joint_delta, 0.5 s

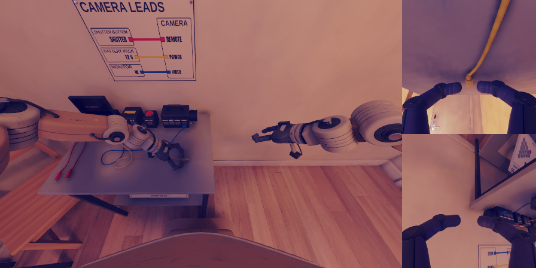R joints 66 62 -65 129 -56 -31 19, 450 -233 154, 61 35 -71, -50 86 0, 24, tips 0 -21 130, 0 20 131. L joints 87 28 -125 90 -16 12 -23, 413 79 11, 4 -64 -77, 100 7 -1, 21, tips 0 20 129, 0 -18 129. Torso joints 430. Base. Head 0 50. Camera 105 -1 565, 64 0 -77, 0 -100 0

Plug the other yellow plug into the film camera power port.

R500500500500501500499501t500500500i500500500 L485495499486507498492501t500498500i500501501 B500500500
